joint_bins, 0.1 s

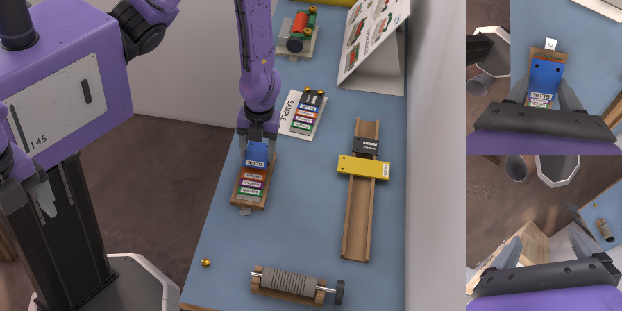R joints 150 60 65 119 -6 -127 102, 361 -223 392, 0 0 -100, 0 100 0, 94. L joints 154 26 -23 137 -50 -16 -36, 306 376 61, 0 0 -100, 87 50 0, 57. Torso joints 779. Base. Camera 905 -367 1018, -47 52 -71, 74 67 0

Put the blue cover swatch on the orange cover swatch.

128 128 128 128 128 128 128 255 125 128 128 127 127 130 128 127 128 128 128 128
